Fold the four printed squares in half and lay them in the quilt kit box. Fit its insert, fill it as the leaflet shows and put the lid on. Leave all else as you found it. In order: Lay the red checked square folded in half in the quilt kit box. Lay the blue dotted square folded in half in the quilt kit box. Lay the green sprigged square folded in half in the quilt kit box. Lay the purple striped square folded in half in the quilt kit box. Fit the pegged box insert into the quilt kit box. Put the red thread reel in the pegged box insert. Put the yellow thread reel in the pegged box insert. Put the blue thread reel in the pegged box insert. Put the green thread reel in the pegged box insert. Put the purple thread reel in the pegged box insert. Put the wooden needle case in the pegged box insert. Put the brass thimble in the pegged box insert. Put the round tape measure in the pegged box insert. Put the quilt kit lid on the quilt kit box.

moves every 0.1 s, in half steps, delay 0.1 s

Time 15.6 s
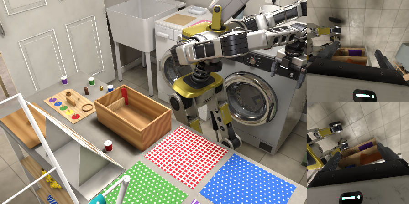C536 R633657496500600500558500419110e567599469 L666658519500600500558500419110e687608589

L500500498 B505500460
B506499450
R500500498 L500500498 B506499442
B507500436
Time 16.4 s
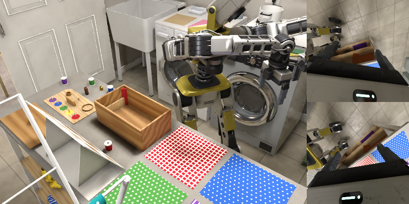C536 R607658471500600500526500403110e538599469 L646657481500600500525500403110e690608543

B507499425
R500500500 B507500427
B507500431
B507500436
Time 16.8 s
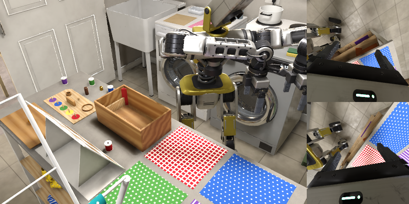C536 R586658461500600500503500400110e518599475 L626658462500600500502500400110e683608511

B506499444
L500500502 B505499452
B504500461
R502500501 B503500472
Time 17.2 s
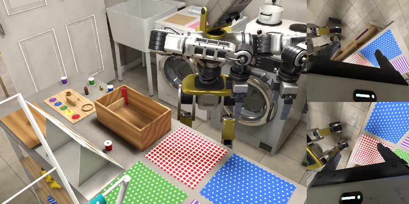C536 R570658456500600500486500401110e504599482 L609658451500600500486500401110e673608488

B501500483
L502500501500498500500 B500500493
R502498500 B500500498
B500500498
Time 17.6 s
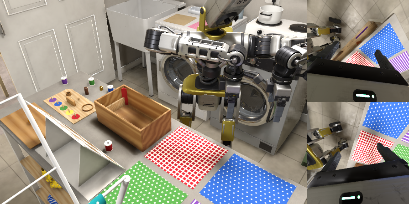C536 R566658456500600500482500402110e500599485 L605658449500600500482500402110e669608481

B501500497
B501500495
B501500493
B501500492
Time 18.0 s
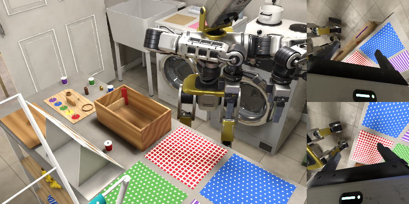C536 R565657455500600500481500402110e499599485 L604658448500600500481500402110e668608480

B501500491
B501500489
B501500488
B501500487
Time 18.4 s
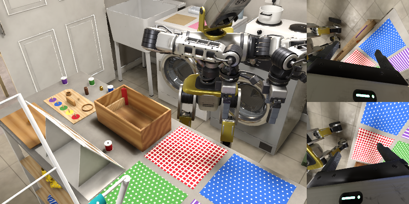C536 R562657455500600500478500402110e497599487 L600658446500600500478500402110e666608477

B501500486
B502500485
B502500485
B501500484
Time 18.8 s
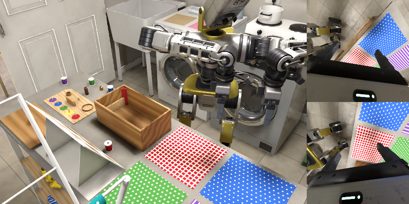C536 R557657455500600500474500404110e494599489 L596658444500600500474500404110e663608472

B501500484
B502500483
B502500483
B502500483
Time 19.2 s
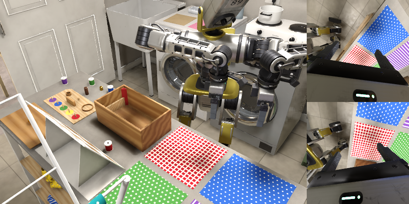C536 R552657455500600500469500405110e491599492 L590658442500600500469500405110e658608467

B502500483
B502500483
B501500483
B501500483
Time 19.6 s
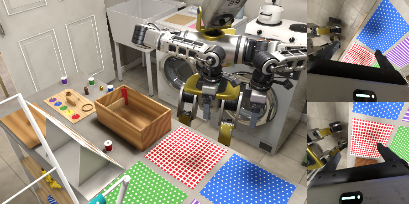C536 R547657455500600500464500407110e488599496 L584658440500600500464500407110e653608461

B502500484
B502500485
B502500486
B501500487
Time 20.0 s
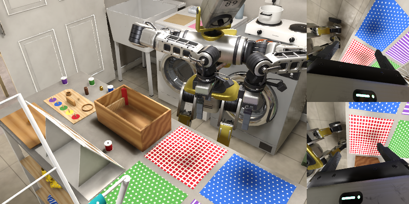C536 R542658455500600500459500409110e485599499 L578658439500600500459500409110e649608456

B501500488
B501500488
B501500489
B501500491
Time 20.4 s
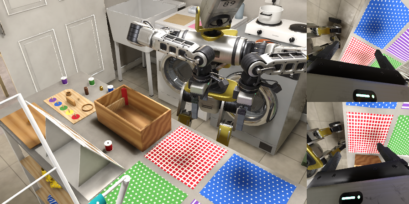C536 R538657456500600500456500410110e483599502 L574658438500600500456500410110e645608452

B501500493
B501500494
B500500495
B500500497
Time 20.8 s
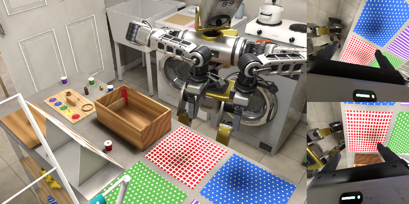C536 R536657456500600500454500411110e481599503 L571658438500600500454500411110e642608450

B500500498
hold
hold
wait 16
B500500496
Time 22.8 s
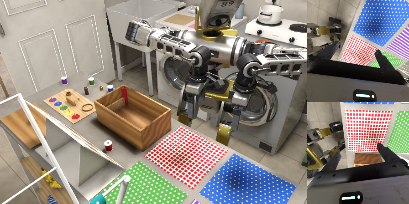C536 R535657456500600500453500412110e481599504 L571658438500600500453500412110e641608450

B500500484
B500500466
R498500500 L496500501 B500500451
R496500501 B500500443
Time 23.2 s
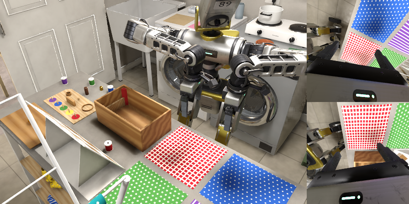C536 R529657459500600500447500415110e479599508 L563658437500600500447500415110e636608446

B500500443
B500500451
B500500465
R502500500 B500500484
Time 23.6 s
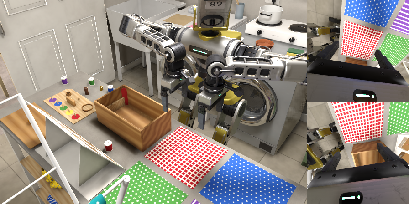C536 R514657466500600500434500425110e473599524 L544658440500600500434500425110e618608435

R504500499 L504500499
hold
hold
hold
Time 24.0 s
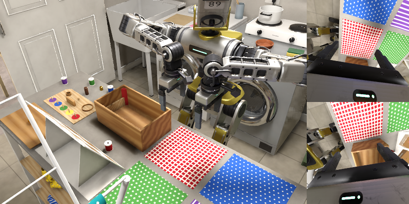C536 R514657466500600500433500426110e473599526 L543658440500600500433500426110e615608434

R499514496500500500460 L497514497500500500460
R498530490500500502460 L496530493500500500460
R496548484503500503460 L493548489500500500465
R498562482503500503486 L492562485
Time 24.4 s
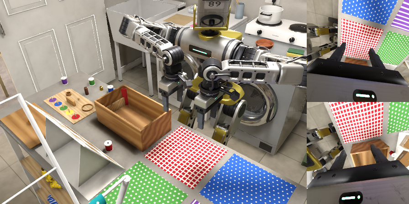C536 R513662465499600501433500426070e473601525 L542662439500600500433500426060e614609433

R497574478503500503500e512532474 L491572482
R495578479503500503500 L489578482
R496580483 L491582488e485524491
R498582490500500502500 L494582493e488522493
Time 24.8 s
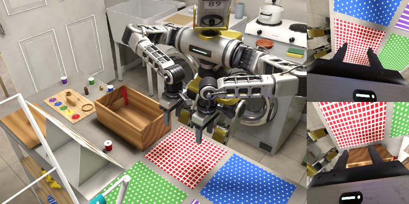C536 R512678461497600503433500426060e475609519 L540679435500600500433500426060e612615431

R499584496 L497582497
R500582498 L500582500
R500576500 L500576500
R500568500e506530490 L500566500
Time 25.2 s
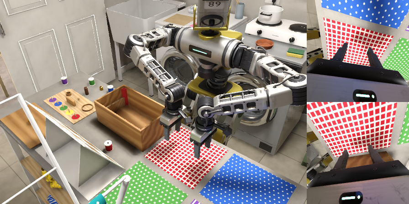C536 R512697460496600504433500426060e476619515 L540697435500600500433500426060e609621429

R500550500e506522492 L500550500
R500532500 L502532500
R500516500 L500516500
hold
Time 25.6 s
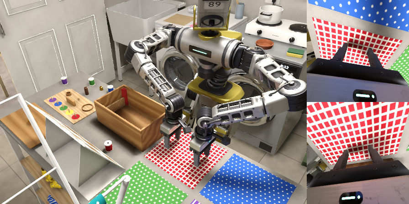C536 R512707460496600503433500426060e477625514 L540707435500600500433500426060e607626428

hold
hold
R500504500 L500502500
R500508500 L500508500
R500510500 L500510500
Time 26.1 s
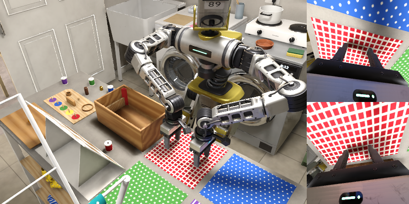C536 R512708460496600503433500426060e477625513 L540708435500600500433500426060e607627428

R500510500 L500510500
R500510500 L500510500
R500510500 L500510500
hold
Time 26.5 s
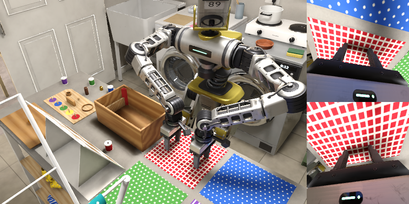C536 R512710460496600503433500426060e477627513 L540710434500600500433500426061e607628428

hold
R500504500500500500497 L500504500500500500497
hold
R500504500500500500497 L500502500500500500497
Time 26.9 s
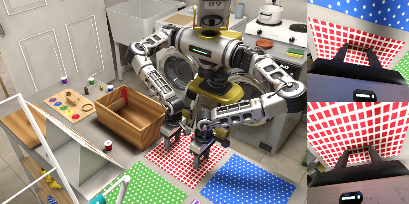C536 R512710460496600503433500426057e477627513 L540710434500600500433500426058e606628428

R500504500500500500497 Le500492500
R500504500500500500497 L500502500500500500497
R500504500500500502497
R500504500500500502497 L500502500500500500497
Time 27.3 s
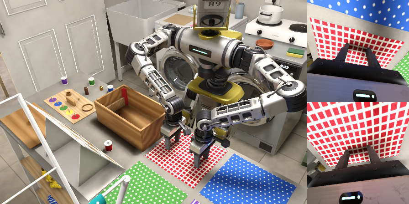C536 R512710460496600503433500426052e477627513 L540710435500600500433500426052e606627428

R500504500500500500497
R498504499500500500497 L500502500500500500497
R498504499500500500497
R498504500500500500497 L500502500500500500497
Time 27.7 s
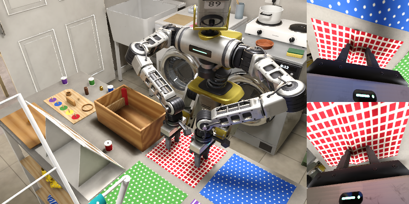C536 R512710460496600503433500426046e477627513 L540710435500600500433500426046e606627428

R500504500500500500497
R500504500500500500497 L500502500500500500497
R500504500500500500497
R498504500500500500492 L500502500500500500492
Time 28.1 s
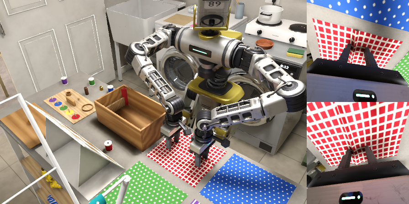C536 R512710460496600503433500425041e477627513 L540710435500600500433500426041e606627428

hold
R498504500500500502492 L500502500500500500492
hold
R498504500500500500492 L500502498500500500492
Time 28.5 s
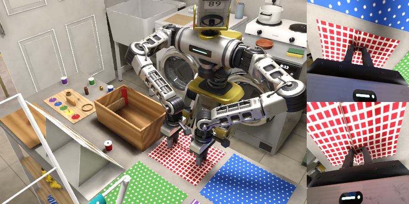C536 R512710460496600503433500425026e477627513 L540710435500600500433500425025e606627428

hold
R498504500502502500492 L500502498500500500492
hold
R500504498500500500496 L500502498500500500497
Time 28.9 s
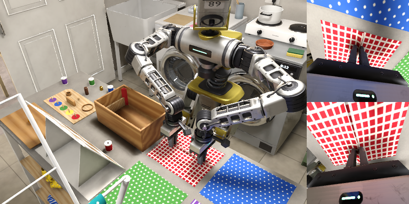C536 R512710460497600504433500426011e477627513 L540710435500600500433500425009e606627428

hold
R498504499500500502497 L500502498500500500497
hold
R498504499500500500500
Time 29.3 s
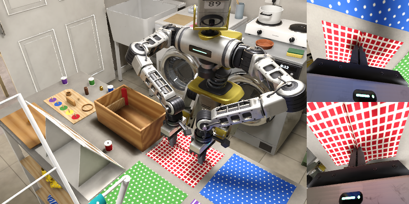C536 R512710460496600504433500426002e477627513 L540710435500600500433500425002e606627428

R498504499500500500534 L500502500500500500534
hold
hold
hold
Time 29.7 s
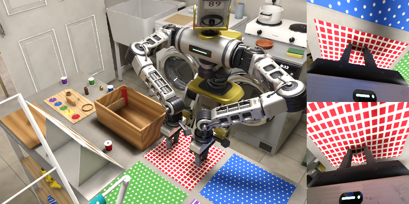C536 R512710460496600504433500426036e477627513 L540710435500600500433500425036e606627428

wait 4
R498502500
R498500500 L500498500
R498496500 L502494500
R500492500 L500492498
R500490500 L500492498
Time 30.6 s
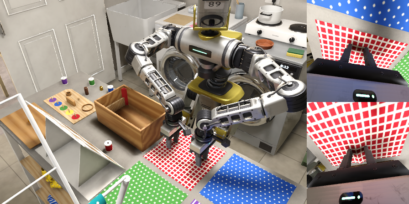C536 R512709460496600504433500426036e477627513 L540709435500600500433500425036e606627428

R500494500 L500494500
hold
hold
hold
R495500495500500500497 L495500495500500500497
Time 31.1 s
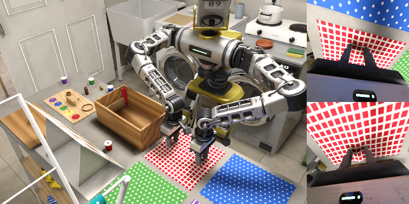C536 R512708460496600504433500426036e477626513 L540708435500600500433500425036e607626428

R492500492500500500497 L489500490500500500497
R492502492 L490502492
R492506494 L492506494
R495508495 L495510497
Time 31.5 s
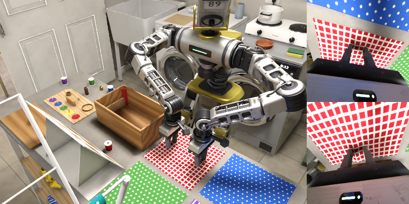C536 R511708458496600504433500426033e477627513 L539708433500600500433500425033e605626428

R498510499 L498512499
R500508500
hold
hold
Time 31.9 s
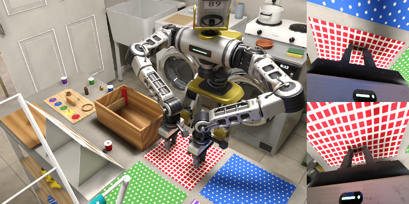C536 R510710458496600504433500426033e477628513 L538710433500600500433500426033e604627428

hold
R500504500500500500493 L500502500500500500493
hold
R500504500500500500493 L500502500500500500493
hold
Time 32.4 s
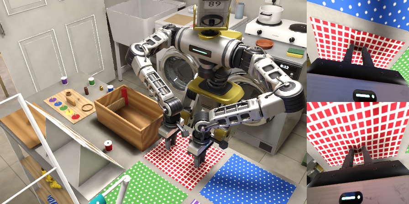C536 R510710458496600504433500426019e477628513 L538710433500600500433500425019e604627428

R500504500500500500493 L500502500500500500493
hold
R500502502500500500496 L500502500500500500495
hold
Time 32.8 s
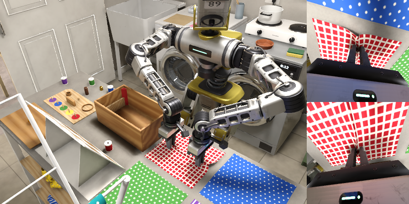C536 R510710458496600503433500426006e477628513 L538710433500600500433500425005e604627428

R500504500500500500497 L500502500500500500497
hold
hold
hold
R500504500500500500497
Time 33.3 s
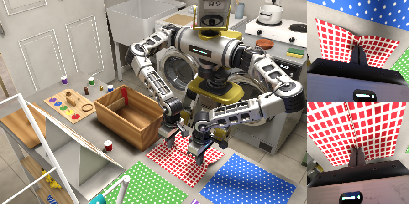C536 R510710458496600503433500426002e477628513 L538710433500600500433500426002e604627428

L500502500502500500504
hold
R500504500502500500504
hold
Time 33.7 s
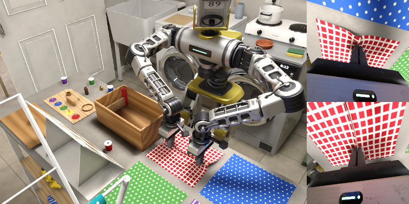C536 R510710458496600503433500426002e477628513 L538710433500600500433500426002e604627428

R500504500500500500500
hold
hold
R500488500 L500488500
R500474500e500478502 L500474500
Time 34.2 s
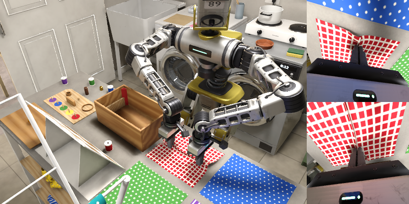C536 R510710458496600503433500426002e477628513 L538710433500600500433500426002e604627428

R500462500 L500460498
R500456502 L500456500
R498454500 L500456500
R498456500 L500456500e509474504
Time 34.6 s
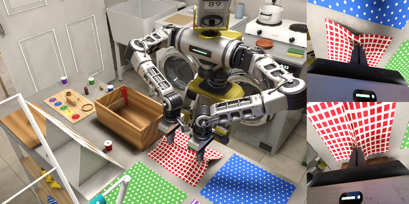C536 R510702458496600503433500426002e477623514 L538702433500600500433500426002e606625429

R500456500 L500454500e507474504
R500456500 L500456500
R500456500 L500456500
R500456500 L500456500
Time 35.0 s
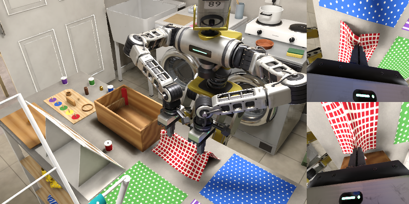C536 R510692458496600503433500426002e476618515 L538692433500600500433500425002e608620429

R500454500e502472508 L500456500
R500454500 L500452500
R500442500500500498500 L500442500
R500430498 L500432500
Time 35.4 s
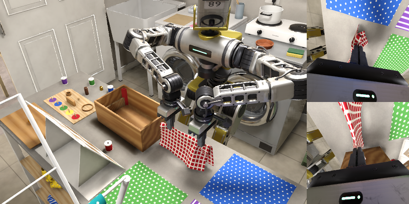C536 R510682458496600503433500426002e476612517 L538682433500600500433500426002e609617430

R500424500498500499500 L500424498
R500422500498500499500e504462516 L500420498e501466510
R500422500497500497500e507462513 L498420500
R498422500e507466513 L499422502
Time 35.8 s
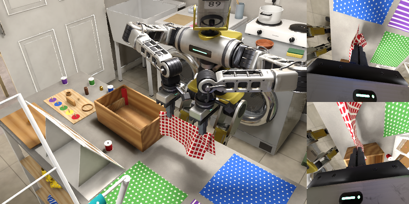C536 R510665458498600502433500426002e476605520 L538665433500600500433500426002e610611432

R495428505500500498500e504470516 L495428505
R489436513500500498500 L489438513
R474460529 L474460529
R460482547 L460480545
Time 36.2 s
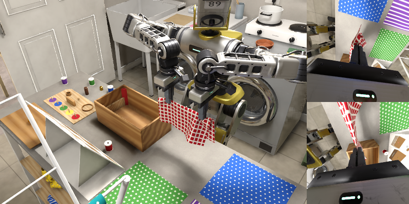C536 R509649459500600501433500426002e477598523 L537649434500600500433500426002e608604434

R452494555500502498500 L450494556500502500500
R449498560e450492562 L447500559e447478509
R449500560 L447500561e446476514
R447500561 L449500560
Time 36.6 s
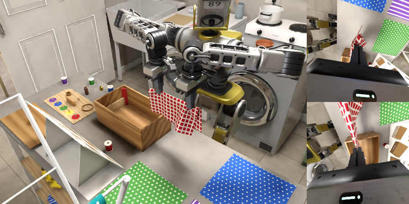C536 R499647471501600500433500426002e466596535 L526647445500600500433500426002e597600436

R448500563 L447500561
R447500561500502502500 L447500559500502500500
R447500561 L447500561e438484524
R450500562 L447500561e439484528
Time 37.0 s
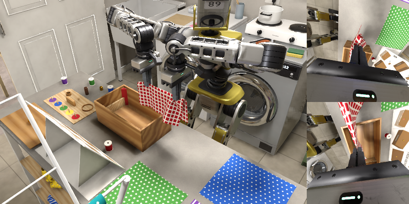C536 R487647484500600500432500427002e456597549 L515646459501600500432500427002e584596439

R450500562 L447500561e439488530
R447500561 L447502561e440494532
R447500561502502500500 L447500559500502502500e441494536
R449500560 L447500559e442496539
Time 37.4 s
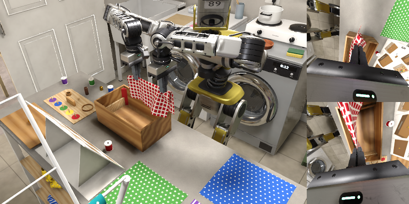C536 R475647498500600499432499427002e450600565 L503647472501600500432500427002e569593446

R451500558 L451500558e444498541
R454500553 L455500552e450500539
R465500540 L465500540e463500532
R478500528 L476500527
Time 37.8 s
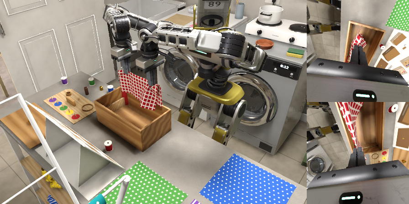C536 R464647511500600500431500427002e447605579 L492647485500600500431500427002e557593455

R489500513 L489500513
hold
hold
hold
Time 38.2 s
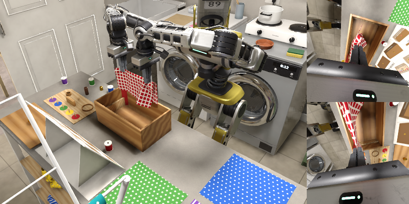C536 R461647515500600500431500427002e447606584 L488647489500600500431500427002e554593458

hold
hold
hold
hold
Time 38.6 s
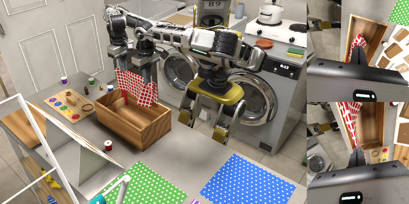C536 R461647514500600500431500427002e447606583 L488647489500600500431500427002e554593458

hold
hold
hold
R491506490 L489506490
R481514480 L478514479
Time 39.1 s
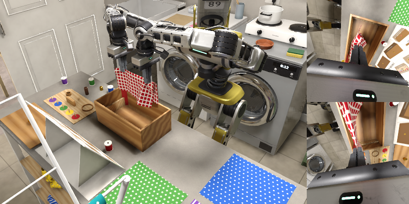C536 R461647514500600500431500427002e447606583 L488647488500600500431500427002e554593458

R467522469e497502480 L469524469
R461528460498502500500e498502474 L464528462
R461528458 L459530459
R459530459 L459530459
